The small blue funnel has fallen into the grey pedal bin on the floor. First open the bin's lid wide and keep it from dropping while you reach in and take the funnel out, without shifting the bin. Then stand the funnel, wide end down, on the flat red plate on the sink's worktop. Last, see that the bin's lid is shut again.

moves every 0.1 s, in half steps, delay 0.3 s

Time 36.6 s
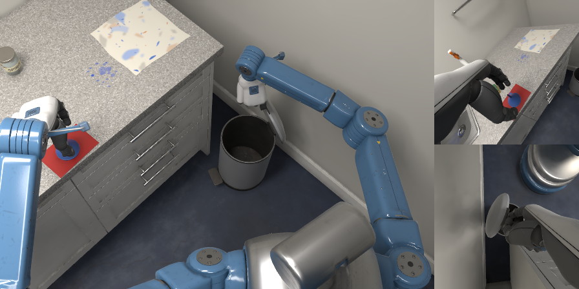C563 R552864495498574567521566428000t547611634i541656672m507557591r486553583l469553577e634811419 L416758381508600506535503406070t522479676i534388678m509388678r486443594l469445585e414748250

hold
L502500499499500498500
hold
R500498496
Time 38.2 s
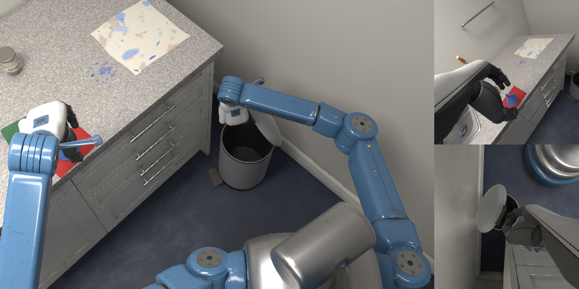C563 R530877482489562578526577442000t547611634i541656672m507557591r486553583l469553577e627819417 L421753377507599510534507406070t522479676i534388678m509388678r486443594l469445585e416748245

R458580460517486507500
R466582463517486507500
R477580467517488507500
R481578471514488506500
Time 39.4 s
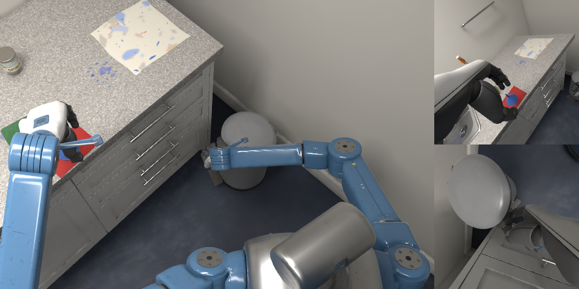C563 R511919465466533588524593474000t547611634i541656672m507557591r486553583l469553577e626846408 L421753377507599510534507406070t522479676i534388678m509388678r486443594l469445585e416748246

R498520483
R497514466
R493498445
R494480434i500501500
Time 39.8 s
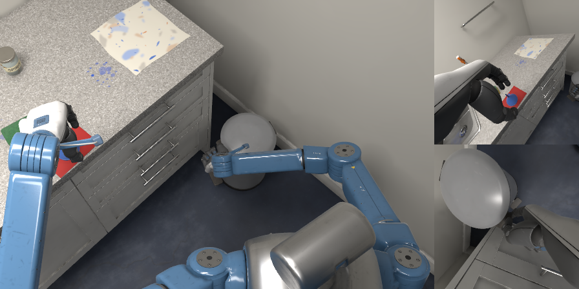C563 R511925464464531588524594477000t547611634i541655672m507557591r486553583l469553577e627850407 L421753377507599510534507406070t522479676i534388678m509388678r486443594l469445585e416748246

R494458429
R498444432e496488506
R500446445500502500500e495486507
R500460460e494490505
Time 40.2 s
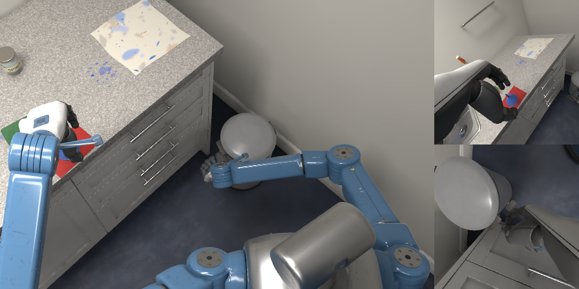C563 R510922450463531588524594477000t547611634i541656672m507557591r486553583l469553577e627851406 L421753377507599510534507406070t522479676i534388678m509388678r486443594l469445585e416748246

R500478478
hold
hold
hold
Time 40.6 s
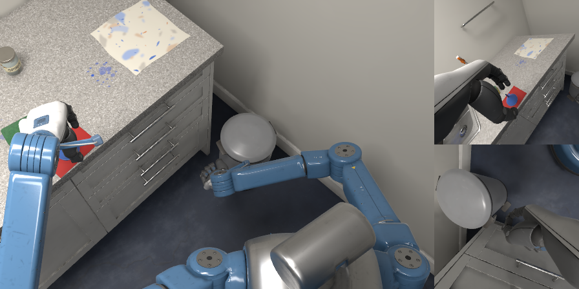C563 R510913441464531588524594476000t547611634i541656672m507557591r486553583l469553577e627849407 L421753377507599510534507406070t522479676i534388678m509388678r486443594l469445585e416748246

hold
hold
R500496500
hold
hold
R499498498
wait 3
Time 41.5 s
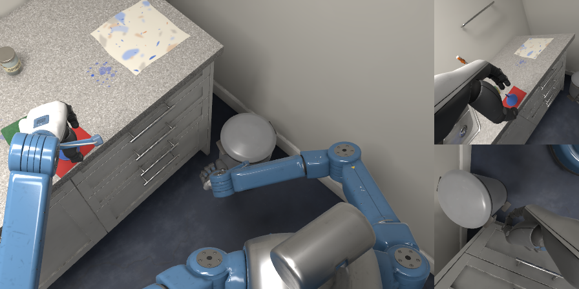C563 R510913442464531588524594476000t547611634i541656672m507557591r486553583l469553577e627849407 L421753377507599510534507406070t522479676i534388678m509388678r486443594l469445585e416748246

hold
hold
hold
hold
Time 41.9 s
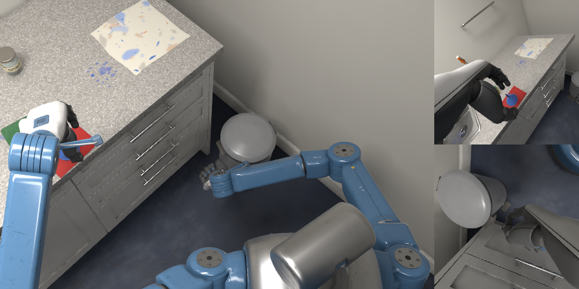C563 R510913442464531588524594476000t547611634i541656672m507557591r486553583l469553577e626849407 L421753377507599510534507406070t522479676i534388678m509388678r486443594l469445585e416748246

hold
hold
hold
hold
